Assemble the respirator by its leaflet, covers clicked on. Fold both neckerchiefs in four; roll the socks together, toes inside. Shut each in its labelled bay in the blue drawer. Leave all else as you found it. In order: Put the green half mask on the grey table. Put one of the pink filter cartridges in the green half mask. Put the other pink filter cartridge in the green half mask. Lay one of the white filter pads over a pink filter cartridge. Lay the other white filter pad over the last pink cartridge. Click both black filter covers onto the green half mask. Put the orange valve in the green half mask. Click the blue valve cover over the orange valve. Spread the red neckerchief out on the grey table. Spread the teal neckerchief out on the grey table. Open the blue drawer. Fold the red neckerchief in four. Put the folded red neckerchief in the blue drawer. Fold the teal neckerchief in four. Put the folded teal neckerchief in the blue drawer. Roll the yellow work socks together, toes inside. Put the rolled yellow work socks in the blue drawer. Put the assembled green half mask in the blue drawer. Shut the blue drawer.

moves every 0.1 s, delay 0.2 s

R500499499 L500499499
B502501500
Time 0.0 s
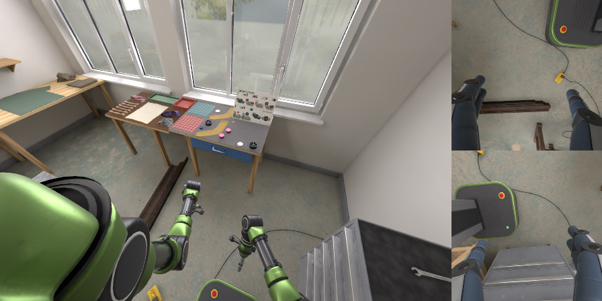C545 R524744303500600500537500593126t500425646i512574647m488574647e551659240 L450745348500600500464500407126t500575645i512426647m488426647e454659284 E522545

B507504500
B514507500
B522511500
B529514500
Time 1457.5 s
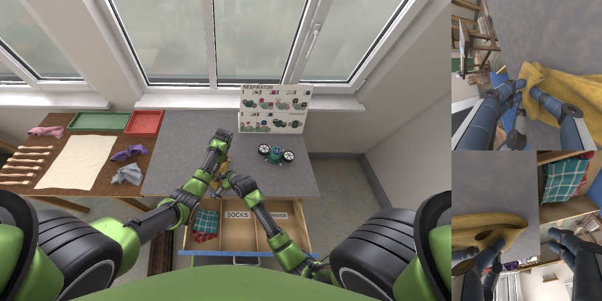C557 R483701324435576497489487402069t500457646i512543647m488542647e560655233 L479701343459569441539572557005t500513644i512491649m488490646e460646286 E500557

R499505500
R499505500t500498499
R500504500
R500499499
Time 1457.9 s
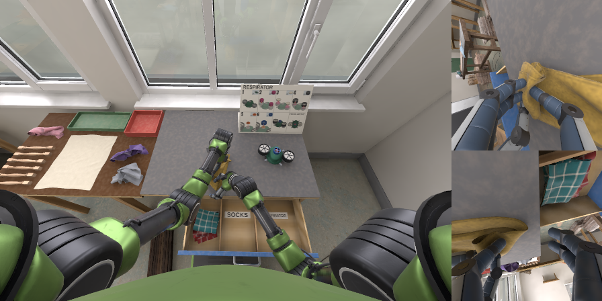C557 R483702324435576497489487402068t500457646i512543647m488542647e560655233 L479701343459569441539572557005t500513644i512491649m488491646e460646287 E500557

Rt500497500
Rt500496500
hold
hold
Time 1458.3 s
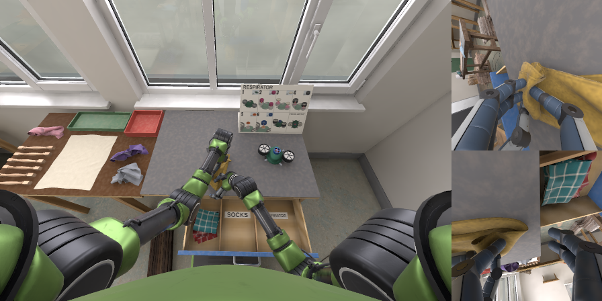C557 R483702324435576497489487402069t500456645i512543647m488542647e561655233 L479701343459569441539572557005t500513644i512491649m488491646e460646287 E500557

hold
R499499500t500497501 L500499499504500497500t500487495i500515493m500509496
R499499500499500500500 L500499500508500494500t500498498i500503496m500499498
Rt500497501 L499499500513500491500t500510501i500488498m500487500
L499498500515500489500t500516501i500482498m500482500
L499497499517500488500t500516501i500481499m500482501
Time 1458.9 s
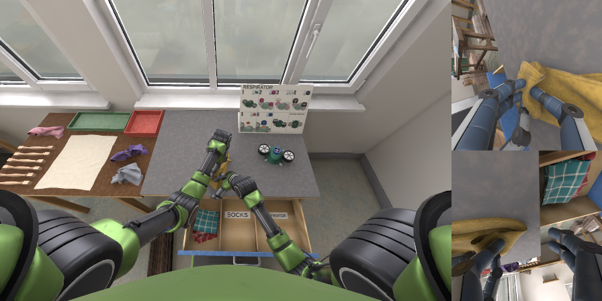C557 R486703321435576496489486402071t500455646i512543647m488542647e563656231 L482701340463576446542565563011t500516644i512489647m488487646e461649280 E500557

L500497499518500487500t500510501i500488500m500490501
L500497500519500487500t500503500i500496500m500497500
Rt500500499 L501497500519500487500
L501496500520500487500t500499500
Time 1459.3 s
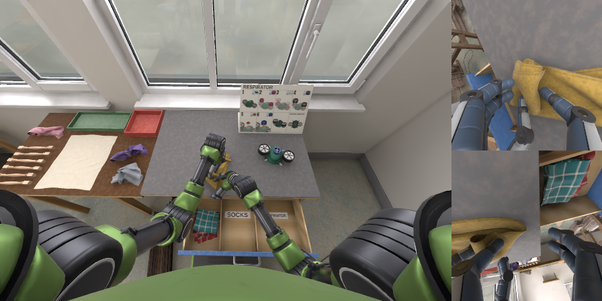C557 R483702324435576497489486402072t500454646i512543647m488542647e560655234 L479700344475590464551544574042t500530646i512471646m488471647e452653271 E500557

Rt500501500 L501496500520500486500
Rt500501500 L500496500520500486500
L500495500519500487500
L500495500518500487500
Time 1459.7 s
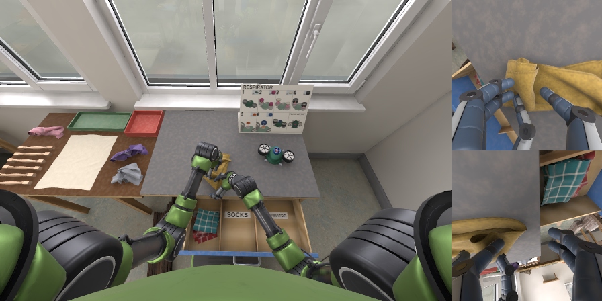C557 R483702324435576497489486402071t500455645i512543647m488542647e560655234 L480699345490599486556517581041t500529645i512472646m488472646e447656258 E500557

L500494500518500488500
Rt500501500 L500493499518500488500
L500492498517500489500
L499492497516500489500
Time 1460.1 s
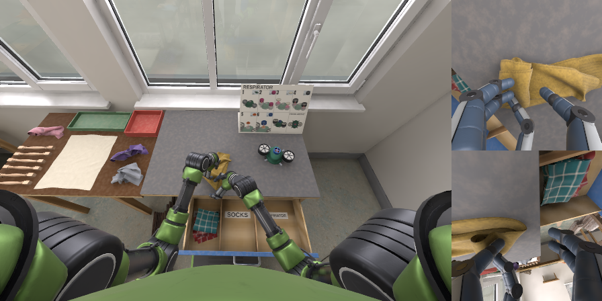C557 R483702324435576497489486402070t500455645i512543647m488542647e560655234 L481698345505600507557491582040t500529645i512472646m488472646e442657246 E500557

L498492497515500490500
L498494498511500493500
hold
hold
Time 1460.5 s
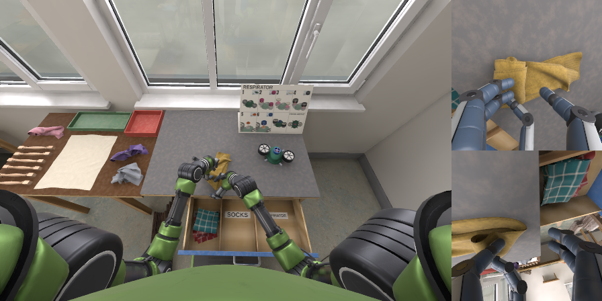C557 R483702324435576497489486402070t500456645i512543647m488542647e560655234 L481695345516596524555471579040t500529645i512472646m488472646e440656235 E500557

hold
hold
hold
R501496498 L498497495504501496500t500499500
R502492497 L496495490509502493500t500490498i500507499m500507499
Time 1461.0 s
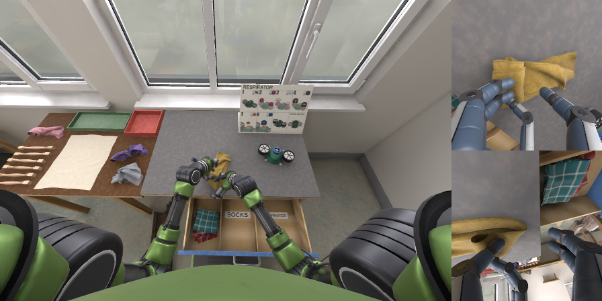C557 R483702324435576497489486402070t500456645i512543647m488542647e560655234 L481695345517595526554469578040t500529645i512472646m488472646e439656234 E500557

R503488499 L492495484513503490500t500497500i500503500m500503500
R505486502 L489497480514504490500t500492498i500506499m500507499
R506487507 L487501478513505490500t500482494i500514496m500515496
R507490510 L486504477512505490500t500497500i500502500m500502500
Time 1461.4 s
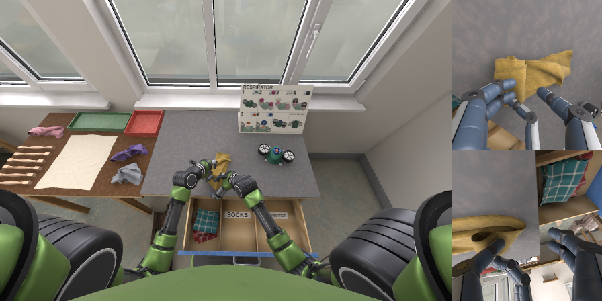C557 R484700324435576496489486402069t500456645i512543647m488542647e560655233 L479694342526590534553457573031t500524645i512476646m488476646e438654224 E500557

R506497511501499499500 L487509479511506491500t500507502i500496501m500496501
R504502510 L489512481510505492500
R502507508 L493515486508504494500i500496501m500495501
R501509505500500500500 L496515490506503496500
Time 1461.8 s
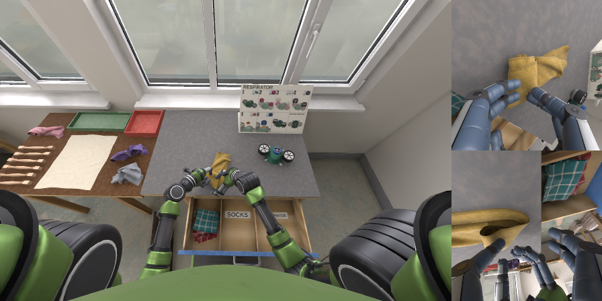C557 R486697328435576496489486402069t500456645i512543647m488542647e559656235 L475695335538582544552442563025t500521644i512479646m488479646e442650213 E500557

L498511495
hold
L500501499
R500500499 L500500499500501500500
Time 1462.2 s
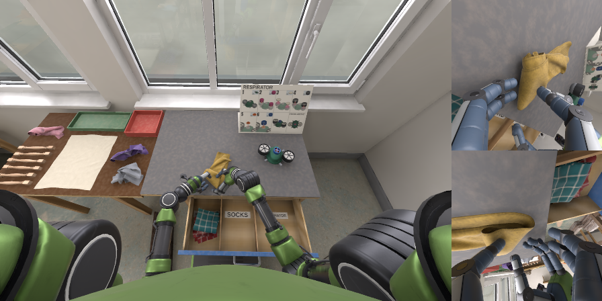C557 R487699329435576496489486402069t500456645i512543647m488542647e558656236 L473700332543577548551436557032t500525645i512476646m488476646e444650212 E500557

hold
hold
hold
R500501500
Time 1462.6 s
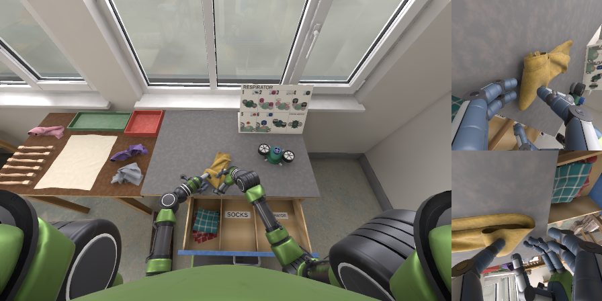C557 R487700329435576496489486402069t500456645i512543647m488542647e558656236 L473700332543577547552436557032t500525645i512476646m488476646e445650212 E500557

R500503500500501501500
R500505500
R500506500
R500505500
R500505500t500499500
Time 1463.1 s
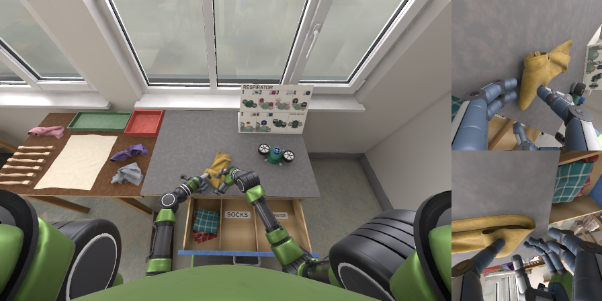C557 R486701329435576497489486402069t500456645i512543647m488542647e558656236 L473700332543577547552436557032t500525645i512476646m488476646e445650212 E500557

R501504499
R501505499
R500499499
hold
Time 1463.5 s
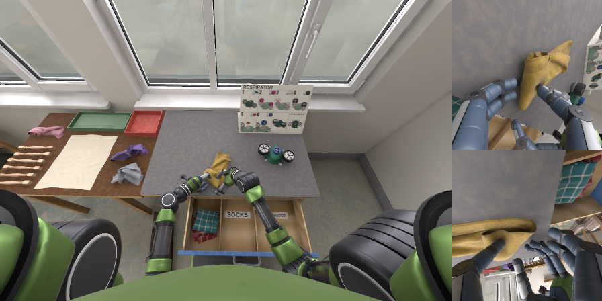C557 R487702330435576497488487402069t500457645i512543647m488542647e558656236 L473700332543577547552436557032t500525645i512476646m488476646e445650212 E500557

hold
hold
Rt500498501
hold
